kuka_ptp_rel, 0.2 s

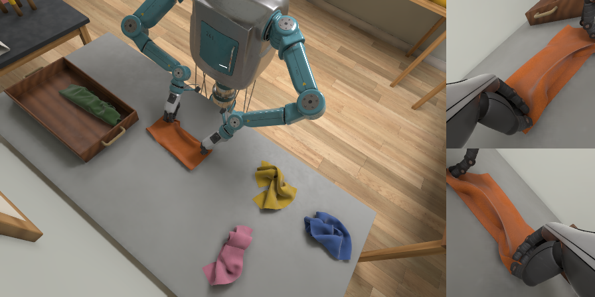R joints 65 22 -101 109 12 -78 91, 426 -17 814, 7 1 -100, 98 18 7, 4, tips 16 41 121, 21 58 124, 4 62 124. L joints 79 58 -113 113 24 -36 80, 449 213 818, -4 -13 -99, -97 26 0, 6, tips 15 -36 125, 21 -57 125, 4 -58 126. Torso joints 325. Base. Camera 895 493 1792, -44 -20 -87, -59 79 12

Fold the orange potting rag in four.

R: PTP_REL {A1 -0.12, A2 -0.09, A3 -0.03, A4 -0.37, A5 -0.10, A6 0.26, A7 -0.02}
R: GRIP(7.1)
R: SET_thumb({thumb_x -0.8, thumb_y -5.3, thumb_z 2.2})
R: SET_index({index_x -0.1, index_y 2.1, index_z 1.1})
R: SET_middle({middle_x 0.0, middle_y -1.4, middle_z -0.1})
L: PTP_REL {A1 0.02, A2 -0.02, A3 -0.01, A4 -0.05, A5 0.05, A6 0.03, A7 -0.03}
L: GRIP(7.7)
